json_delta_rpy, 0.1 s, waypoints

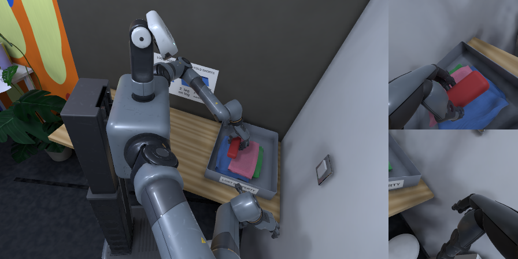R 472 -256 182, 0 0 -100, 100 -8 0, 96, tips 17 -13 122, 29 102 125, 6 107 125, -18 107 121. L 506 173 166, -12 9 -99, -88 45 15, 46, tips 17 -14 123, 26 -77 124, 6 -77 125, -15 -77 121. Base. Camera 96 -531 954, 17 71 -69, 98 -11 14

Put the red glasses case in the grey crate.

{"right": {"position": {"x": 0.4, "y": 0.0, "z": -0.4}, "thumb": {"thumb_x": 0.1, "thumb_y": 0.0, "thumb_z": 0.0}, "index": {"index_x": 0.7, "index_y": 3.6, "index_z": -1.5}, "middle": {"middle_x": 0.0, "middle_y": 0.2, "middle_z": 0.0}, "ring": {"ring_x": 0.5, "ring_y": 0.3, "ring_z": 0.0}}, "left": {"position": {"x": 10.7, "y": 25.9, "z": 0.3}, "rotation": {"roll": -0.2, "pitch": -0.2, "yaw": 11.0}, "grip": 0.34, "thumb": {"thumb_x": 0.3, "thumb_y": -13.3, "thumb_z": -1.7}, "index": {"index_x": -1.0, "index_y": 7.6, "index_z": -1.0}, "middle": {"middle_x": 0.0, "middle_y": 4.7, "middle_z": -1.0}, "ring": {"ring_x": 0.0, "ring_y": 2.4, "ring_z": 0.1}}, "base": {"forward": -0.1, "left": 0.0, "turn_left": 0.0}}
